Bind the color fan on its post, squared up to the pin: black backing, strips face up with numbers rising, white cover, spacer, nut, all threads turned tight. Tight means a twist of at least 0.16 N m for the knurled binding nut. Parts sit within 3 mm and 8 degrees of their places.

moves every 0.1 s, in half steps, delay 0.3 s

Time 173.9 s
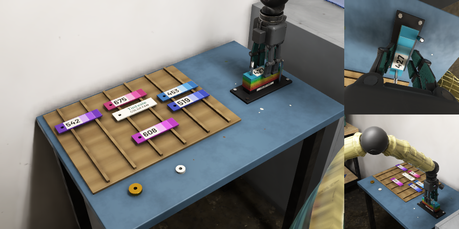C540 R563667498500600500555500416043e625535426

R500492500
R500474500e510494494
R499454497e513482488
R488436496e508470484
R475428496e498466486
R452444493e477472497
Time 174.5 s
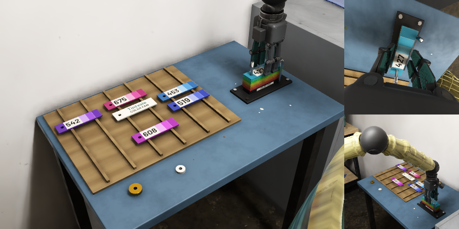C540 R563665498500600500555500416044e626534425

R428466488e453478508
R409490485e435490518
R402506486e426500523
R401518487e422508525
R403524488500500500500e420512524
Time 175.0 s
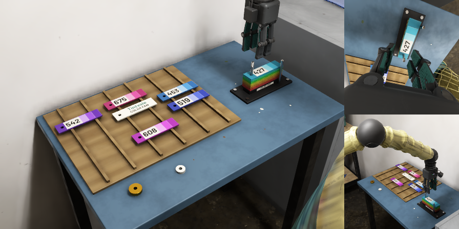C540 R554651497500600500554500416043e622526423

R406530490e421516523
R410534492e420518520
R410534492e419518517
R407532488e418522514
R409536489e419526513
